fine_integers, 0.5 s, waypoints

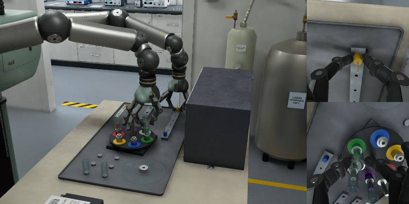R 652 9 110, -3 -1 -100, -76 -65 3, 22, tips 0 -21 145, 23 78 145, 0 19 146, -23 78 145. L 686 335 36, -1 0 -100, 100 5 -1, 16, tips 0 18 144, 23 -103 129, 0 -16 146, -23 -103 129. Base. Camera 1036 -1080 670, -29 88 -38, 95 31 0
65164,927,10987,28384,-13014,-325,2192,0,-2078,14477,2303,7767,14488,0,1884,14647,-2303,7833,14477,68609,33489,3558,-21654,-22731,109,1610,0,1827,14448,2303,-10264,12900,0,-1553,14629,-2303,-10303,12881,0,0,0

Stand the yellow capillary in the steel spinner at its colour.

68221,-3271,11146,28304,-13248,-229,3981,0,-2933,14481,2303,9948,13142,0,2765,14648,-2303,9936,13156,68588,33407,4953,-21653,-22720,105,0,0,1489,14392,2303,-10132,13010,0,-1028,14527,-2303,-10288,12889,-6,2,-3
